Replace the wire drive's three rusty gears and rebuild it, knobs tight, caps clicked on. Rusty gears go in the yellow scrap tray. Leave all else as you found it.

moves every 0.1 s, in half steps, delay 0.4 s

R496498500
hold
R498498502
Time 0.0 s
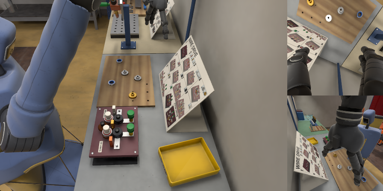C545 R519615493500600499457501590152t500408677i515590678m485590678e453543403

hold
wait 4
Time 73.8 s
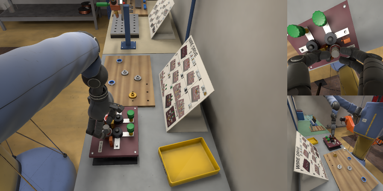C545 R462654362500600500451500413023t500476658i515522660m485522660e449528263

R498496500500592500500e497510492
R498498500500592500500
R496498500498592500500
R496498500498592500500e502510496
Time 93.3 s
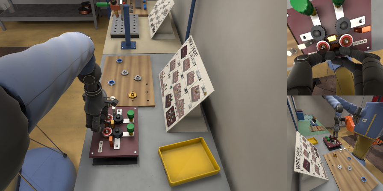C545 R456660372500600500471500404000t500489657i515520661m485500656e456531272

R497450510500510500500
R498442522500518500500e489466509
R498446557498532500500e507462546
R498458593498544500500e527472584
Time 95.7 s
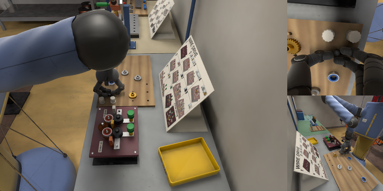C545 R455680434500600500400500497013t500481657i515525660m485510657e475546339

R498498500
hold
hold
R498480502
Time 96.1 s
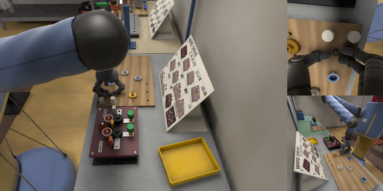C545 R455680434500600500400500497023t500477658i515525660m485520659e475546339

R498458502500502500500t500495500i500504500m500505500
R498432500500512500500t500492500i500507500m500508500e490460481
R497410494500524500500e485448473
R499390476500546500500e482444450
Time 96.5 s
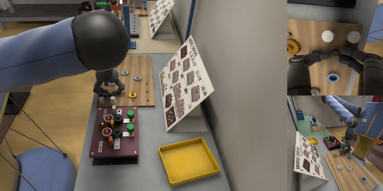C545 R455679434500600500400500497022t500477658i515522660m485521660e475546339

R501384454500564500500m500501500e480446426
R503404421500572502500e478462396
R504434391498574502500e478482378
R506464373498574502500e477502366
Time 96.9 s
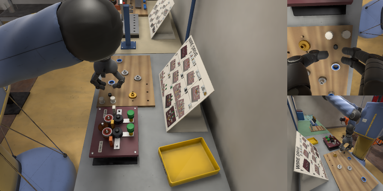C545 R456663432501600500401501511036t500470658i515528660m485529660e473538335

R508488368498574502500e471506366
R508504368498574502500e458490374
R506514377498570500500e455492386
R504526407496558500500e465492421
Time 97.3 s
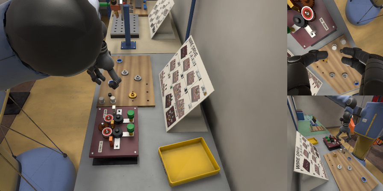C545 R457645413501600501421500561037t500469658i515529660m485529660e468528313

R502536441498542502500e479500458
R501528474498524500500
R499516492498512500500
R498506500
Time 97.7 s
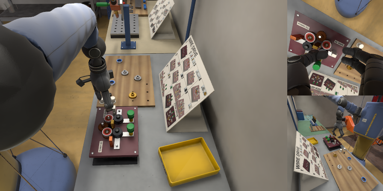C545 R459647385501600501463499593037t500469658i515529660m485529660e460527284

hold
hold
R498512498
R498530498
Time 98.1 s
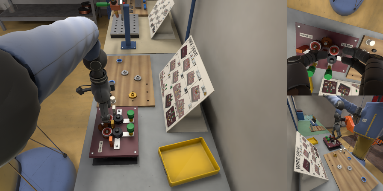C545 R460652380500600500480500598037t500469658i515529660m485529660e458528279

R498538498
R498536500
R496524502
R496512502t500505500i500496500m500496500e502506500
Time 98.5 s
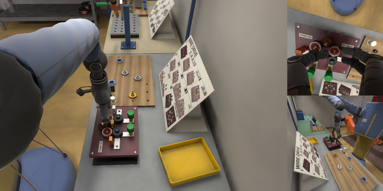C545 R460655379500600500480500598037t500469658i515529660m485529660e458528279

R498504500t500506500i500495500m500490500e500502496
R498500498i500495500m500494500
Rt500499500i500495500m500501500
Ri500495500m500501499
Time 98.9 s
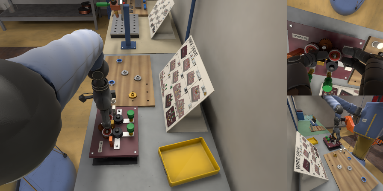C545 R460662379500600500480500598037t500469658i515529660m485529660e461534280

Rt500500499i500500499m500498499
Rt500503499i500499499m500495499
R498498500i500500499
Ri500499500
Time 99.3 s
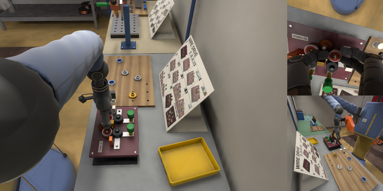C545 R460662379500600500480500598030t500472659i515522660m485527660e460533280

R498496500t500504499i500498500m500495499
R498484500m500494499
R498466502t500505498i500498499m500493498
R496450504500494500500t500505498i500498499m500492497
R499438510500484498500t500504499i500499500
R504438538500464500500t500503499m500493498e493458527
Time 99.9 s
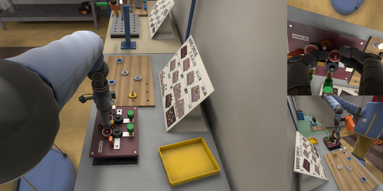C545 R460662378500600500480500598028t500473659i515520659m485526661e460533280

R512446573500444500500t500504498m500493497e507456564
R522464606498430500500t500505498i500499500m500493497e523466598
R526482626500422500500t500506497e529478620
R527494632500418500500i500498499m500492496e528486626
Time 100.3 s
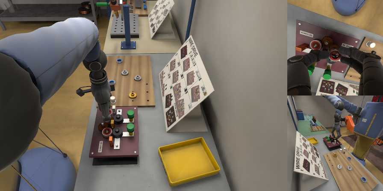C545 R460651380500600500470500596027t500473659i515518659m485526661e458528278

R526500628502418498500t500507497m500491496e522492624
R524514626502418498500e518500625
R524530622502418500500e516510625
R522560606502418500500e517526615
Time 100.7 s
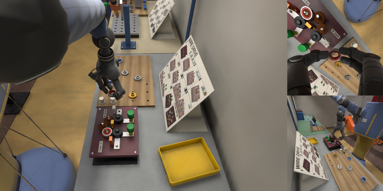C545 R465645404500600500425500566027t500473659i515518659m485526661e461520300

R518586587504420498500e519542597
R510596553504432498500e520550568
R502590522504448498500e519550540
R500574504504470498500
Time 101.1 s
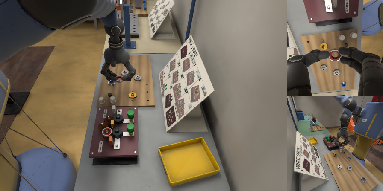C545 R471650431499600499400499508026t500473659i515518659m485526661e465518329

R498558498502490498500
R498536498
R498518500t500506497i500499500m500493497
Rt500502499m500497499
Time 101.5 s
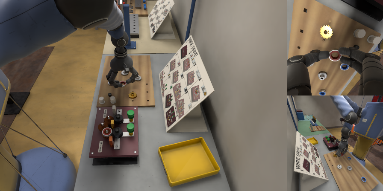C545 R473670442499600499407499462026t500473659i515518659m485526661e468527347

R496500498t500499500i500501500m500501500
Rt500497500i500503500m500502500
Rt500496500i500504500m500504500
Rt500495500i500506500m500505500
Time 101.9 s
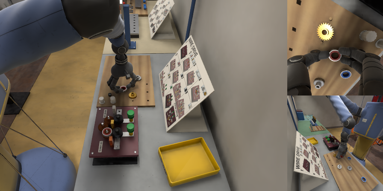C545 R473678442500600500408500460026t500473659i515518659m485526661e470533349

Ri500509501
Ri500508501m500502499
Rt500500499
Rm500500499
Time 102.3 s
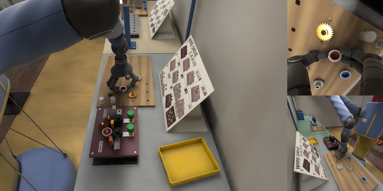C545 R473678441500600500408500460033t500470659i515521659m485528661e470533348

Rt500501500
Ri500501500
hold
hold
R498482502
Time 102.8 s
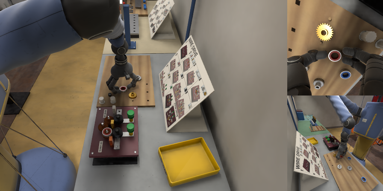C545 R473678441500600500408500461040t500468659i515530660m485531660e470533348

R496462500t500501500
R496434498500492500500t500503499i500498499m500498499e485458488
R495412494500484500500t500501500i500500501m500499500e478442480
R493396475500474500500t500502499i500498499m500498499e471428459
R488396447500466500500t500504498i500496499m500496499e467424435
R485414417500464500500t500499500i500499500m500499500e468434411
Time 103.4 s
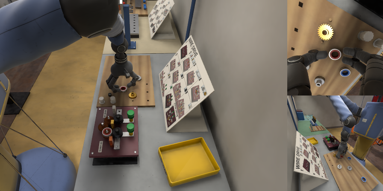C545 R473674441500600500408500461040t500468659i515530660m485531660e470531347

R482438395498462502500t500498501i500501501e470452397
R481464381498462502500e472468388
R478482378498462500500m500501501e473480386
R476492376498462500500e473488386
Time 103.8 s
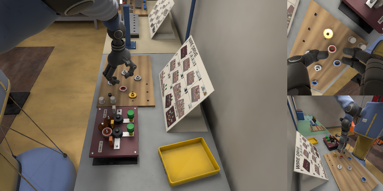C545 R472653435501600501417501444034t500471658i515528659m485528659e463515337

R476496376498462502500e469494385
R476500374498462502500e463500383
R478500374498462500500e459506382
R478506378498464500500e459514388
